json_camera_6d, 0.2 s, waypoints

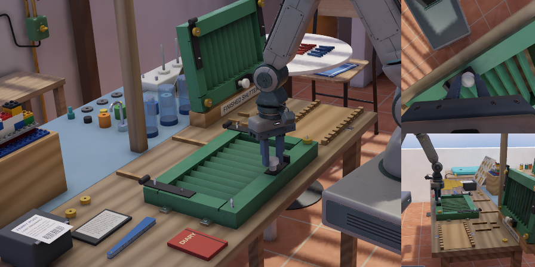R 182 65 1688, 6 92 40, -89 23 -40, 30. Base. Camera 1608, -6 -91 -40
{"arm": {"position": [0.182, 0.065, 1.688], "rotation": [0.455, 0.328, -0.828, -0.888, 0.234, -0.396], "gripper": 0.030}, "base": [0.000, 0.000, 0.000]}

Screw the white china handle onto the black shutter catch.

{"arm": {"position": [0.182, 0.066, 1.689], "rotation": [-0.078, 0.401, -0.913, -0.995, 0.025, 0.096], "gripper": 0.000}, "base": [0.000, 0.000, 0.000]}
